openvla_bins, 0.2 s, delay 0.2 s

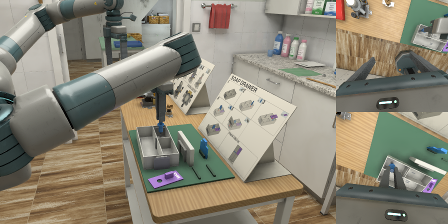R -31 24 1096, -1 92 39, 49 34 -80, 14. L -225 -206 1149, -2 92 39, 60 32 -73, 128. Camera 565, 1 -92 -39

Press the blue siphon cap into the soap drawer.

128 135 131 128 128 128 1 128 128 128 128 128 128 255
